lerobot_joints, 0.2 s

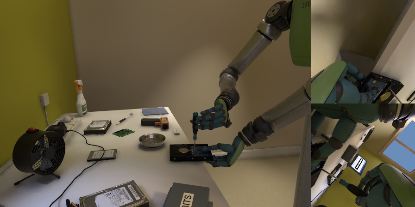R joints 28 29 -65 98 -42 -22 -7, 573 -3 135, 99 0 -13, -1 100 -7, 13, tips 13 30 126, 21 58 124, 4 58 123, -12 66 122, -27 70 109. L joints 63 15 -126 87 -9 -52 -80, 527 -25 4, 84 -54 -6, -4 -18 98, 10, tips 16 -30 126, 22 -57 124, 4 -54 121, -12 -53 120, -28 -62 109. Camera 878 607 373, -25 -94 -24, -96 27 -4
{"right_j1.pos": 27.5, "right_j2.pos": 29.2, "right_j3.pos": -64.8, "right_j4.pos": 98.3, "right_j5.pos": -41.8, "right_j6.pos": -21.5, "right_j7.pos": -7.0, "right_grip.pos": 13, "right_thumb_x.pos": 13.2, "right_thumb_y.pos": 30.2, "right_thumb_z.pos": 125.7, "right_index_x.pos": 21.2, "right_index_y.pos": 58.1, "right_index_z.pos": 124.4, "right_middle_x.pos": 3.5, "right_middle_y.pos": 57.8, "right_middle_z.pos": 123.3, "right_ring_x.pos": -12.3, "right_ring_y.pos": 65.7, "right_ring_z.pos": 121.5, "right_little_x.pos": -27.1, "right_little_y.pos": 69.6, "right_little_z.pos": 109.4, "left_j1.pos": 62.7, "left_j2.pos": 14.7, "left_j3.pos": -125.8, "left_j4.pos": 87.4, "left_j5.pos": -8.6, "left_j6.pos": -51.6, "left_j7.pos": -80.0, "left_grip.pos": 10, "left_thumb_x.pos": 16.0, "left_thumb_y.pos": -30.4, "left_thumb_z.pos": 125.9, "left_index_x.pos": 22.0, "left_index_y.pos": -56.6, "left_index_z.pos": 124.1, "left_middle_x.pos": 4.1, "left_middle_y.pos": -54.1, "left_middle_z.pos": 121.4, "left_ring_x.pos": -12.4, "left_ring_y.pos": -52.8, "left_ring_z.pos": 119.8, "left_little_x.pos": -27.6, "left_little_y.pos": -62.0, "left_little_z.pos": 109.0}

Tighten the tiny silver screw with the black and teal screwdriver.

{"right_j1.pos": 24.2, "right_j2.pos": 23.8, "right_j3.pos": -63.1, "right_j4.pos": 97.9, "right_j5.pos": -44.8, "right_j6.pos": -33.0, "right_j7.pos": -8.7, "right_grip.pos": 0, "right_thumb_x.pos": 16.7, "right_thumb_y.pos": 58.8, "right_thumb_z.pos": 115.5, "right_index_x.pos": 20.4, "right_index_y.pos": 45.7, "right_index_z.pos": 119.5, "right_middle_x.pos": 4.5, "right_middle_y.pos": 46.7, "right_middle_z.pos": 118.0, "right_ring_x.pos": -12.3, "right_ring_y.pos": 65.3, "right_ring_z.pos": 122.3, "right_little_x.pos": -27.0, "right_little_y.pos": 69.7, "right_little_z.pos": 109.4, "left_j1.pos": 62.6, "left_j2.pos": 14.6, "left_j3.pos": -125.8, "left_j4.pos": 87.2, "left_j5.pos": -8.4, "left_j6.pos": -51.5, "left_j7.pos": -80.0, "left_grip.pos": 0, "left_thumb_x.pos": 15.3, "left_thumb_y.pos": -52.3, "left_thumb_z.pos": 119.0, "left_index_x.pos": 21.0, "left_index_y.pos": -47.4, "left_index_z.pos": 120.1, "left_middle_x.pos": 4.7, "left_middle_y.pos": -49.2, "left_middle_z.pos": 118.5, "left_ring_x.pos": -12.4, "left_ring_y.pos": -52.6, "left_ring_z.pos": 119.7, "left_little_x.pos": -27.3, "left_little_y.pos": -62.6, "left_little_z.pos": 108.9}
